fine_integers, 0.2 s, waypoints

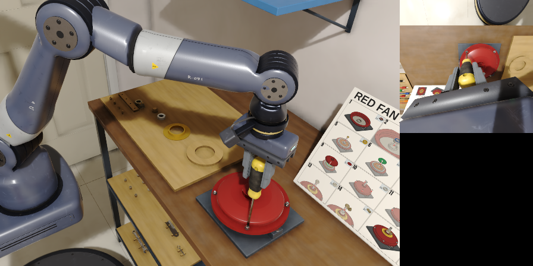R 439 -406 219, 0 1 -100, -28 96 1, 31. Base. Camera 52 -738 715, 46 63 -62, 82 -57 3
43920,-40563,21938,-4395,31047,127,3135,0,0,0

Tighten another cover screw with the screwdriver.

44032,-40697,22175,-10622,29492,27,2177,-1,-16,0
